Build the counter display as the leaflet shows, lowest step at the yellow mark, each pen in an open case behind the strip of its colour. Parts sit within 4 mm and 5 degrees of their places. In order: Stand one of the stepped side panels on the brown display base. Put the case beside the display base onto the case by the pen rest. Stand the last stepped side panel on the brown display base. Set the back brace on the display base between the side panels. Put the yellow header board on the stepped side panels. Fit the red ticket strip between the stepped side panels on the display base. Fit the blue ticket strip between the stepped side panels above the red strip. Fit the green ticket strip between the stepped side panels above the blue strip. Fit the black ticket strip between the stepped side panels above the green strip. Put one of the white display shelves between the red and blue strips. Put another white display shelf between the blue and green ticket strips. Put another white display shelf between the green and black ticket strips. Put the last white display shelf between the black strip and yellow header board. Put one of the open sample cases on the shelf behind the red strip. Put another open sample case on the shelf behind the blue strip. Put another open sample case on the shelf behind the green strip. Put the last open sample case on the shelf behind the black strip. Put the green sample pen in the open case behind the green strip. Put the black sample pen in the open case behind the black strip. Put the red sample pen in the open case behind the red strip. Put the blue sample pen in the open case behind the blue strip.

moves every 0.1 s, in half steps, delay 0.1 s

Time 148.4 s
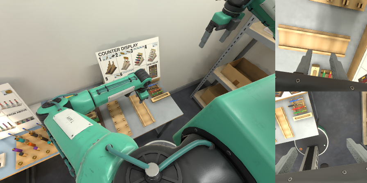C556 R588583374500600499592500539110e672567377 L514671348499600502456498590039e439601290

L588534544
L589534542
L587534541499500497500e583522552
L587534541e587518550
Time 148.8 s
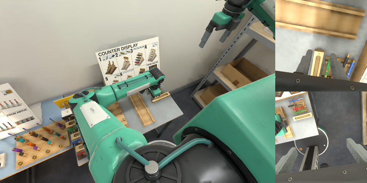C556 R589583374500600499592500539110e672567377 L533679358500600501456499590039e456608303

L584536542
L576536536498500499500
L561530530
L536518518
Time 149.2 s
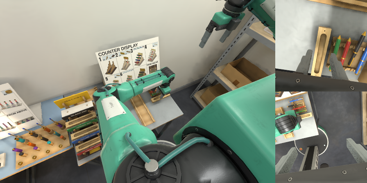C556 R589583374500600499592500539110e672567377 L550687367501600499456501590039e475612312

hold
hold
hold
hold
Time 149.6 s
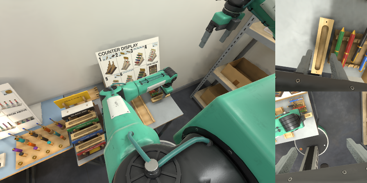C556 R588583374500600499592500539110e672567377 L553688368501600499456501590039e480613314

hold
L499526497
L500548496
L500538496
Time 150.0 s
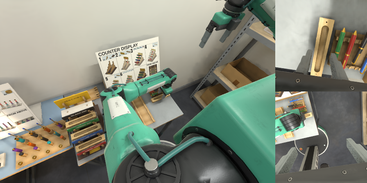C556 R589583374500600499592500539110e672567377 L553692368501600499456501590039e481614313

L499514497
L497502496502498501500
hold
L499498497
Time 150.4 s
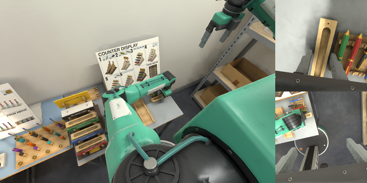C556 R589583374500600499592500539110e672567377 L554696368500600500455501590039e483616312

L498498499500500500488
hold
hold
hold
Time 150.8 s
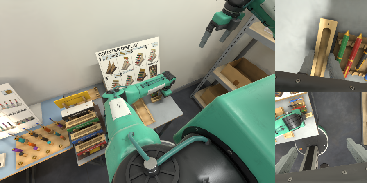C556 R589583374500600499592500539110e672567377 L553696368500600500455501589030e483616312

L499494497
L496472496
L486448493
L460440482e445474498
L434442472e422472486
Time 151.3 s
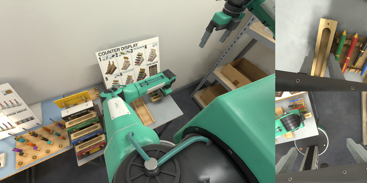C556 R589583374500600499592500539110e672567377 L552690368500600500455500589030e479615312

L417444465e412472474
L411446463500502500500
L409448464
L409450464500500500500
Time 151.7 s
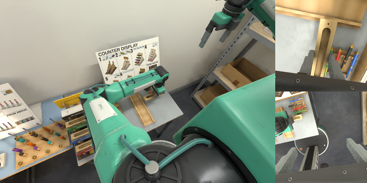C556 R588583374500600499592500539110e672567377 L536679361501600500456500590030e461609307

L409452464
L409452464
L409452464
L409450464500500500500e429454445
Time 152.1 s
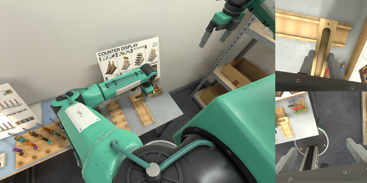C556 R589583374500600499592500539110e672567377 L517668354501600501456500590030e444602296

L409450464
L410450462
L410452462
L409450464
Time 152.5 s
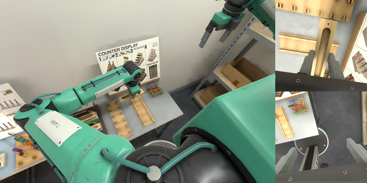C556 R588583374500600499592500539110e672567377 L497658347501600501456500590030e429592283

L409450464502500501500
L410450465
L409452464
L410452465
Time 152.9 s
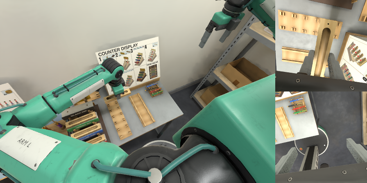C556 R588583374500600499592500539110e672567377 L478648339501600502456498590030e419583266

L410450465e475450429
L410450465499500502500e478450431
L409452464
L409458464
